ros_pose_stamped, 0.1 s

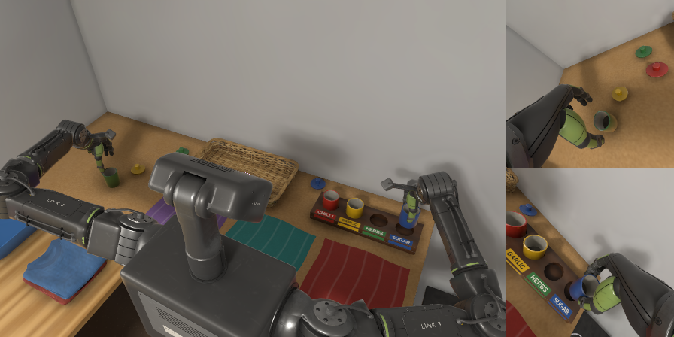R 573 -264 115, 1 -1 -100, 96 28 1, 42, tips 15 17 125, 24 72 125, 7 74 125, -10 43 56, -22 42 51. L 332 683 112, 0 0 -100, -85 -52 0, 72, tips 15 -3 124, 24 -90 126, 6 -90 125, -10 -40 66, -21 -39 60. Base. Camera -290 -307 971, 63 41 -66, 51 -86 -5
right_pose: {position: {x: 0.5730, y: -0.2637, z: 0.1154}, orientation: {x: 0.599, y: 0.801, z: 0.000, w: 0.008}}
right_gripper: {position: 0.0416}
right_thumb: {thumb_x: 0.0151, thumb_y: 0.0165, thumb_z: 0.1245}
right_index: {index_x: 0.0242, index_y: 0.0719, index_z: 0.1253}
right_middle: {middle_x: 0.0065, middle_y: 0.0743, middle_z: 0.1254}
right_ring: {ring_x: -0.0100, ring_y: 0.0427, ring_z: 0.0561}
right_little: {little_x: -0.0218, little_y: 0.0415, little_z: 0.0508}
left_pose: {position: {x: 0.3324, y: 0.6830, z: 0.1120}, orientation: {x: -0.873, y: 0.488, z: 0.001, w: 0.002}}
left_gripper: {position: 0.0715}
left_thumb: {thumb_x: 0.0148, thumb_y: -0.0033, thumb_z: 0.1243}
left_index: {index_x: 0.0235, index_y: -0.0900, index_z: 0.1255}
left_middle: {middle_x: 0.0058, middle_y: -0.0897, middle_z: 0.1252}
left_ring: {ring_x: -0.0099, ring_y: -0.0402, ring_z: 0.0665}
left_little: {little_x: -0.0208, little_y: -0.0389, little_z: 0.0596}
base: {forward: 0.0000, left: 0.0000, turn_left: 0.000}

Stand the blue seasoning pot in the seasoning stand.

right_pose: {position: {x: 0.5737, y: -0.2639, z: 0.0946}, orientation: {x: 0.599, y: 0.801, z: -0.001, w: 0.009}}
right_gripper: {position: 0.0266}
right_thumb: {thumb_x: 0.0162, thumb_y: 0.0408, thumb_z: 0.1195}
right_index: {index_x: 0.0229, index_y: 0.0600, index_z: 0.1232}
right_middle: {middle_x: 0.0062, middle_y: 0.0622, middle_z: 0.1221}
right_ring: {ring_x: -0.0101, ring_y: 0.0429, ring_z: 0.0560}
right_little: {little_x: -0.0214, little_y: 0.0415, little_z: 0.0507}
left_pose: {position: {x: 0.3325, y: 0.6831, z: 0.1118}, orientation: {x: -0.873, y: 0.488, z: 0.001, w: 0.001}}
left_gripper: {position: 0.0717}
left_thumb: {thumb_x: 0.0150, thumb_y: -0.0037, thumb_z: 0.1242}
left_index: {index_x: 0.0234, index_y: -0.0898, index_z: 0.1256}
left_ring: {ring_x: -0.0100, ring_y: -0.0401, ring_z: 0.0667}
left_little: {little_x: -0.0205, little_y: -0.0389, little_z: 0.0596}
base: {forward: -0.0001, left: -0.0001, turn_left: 0.000}
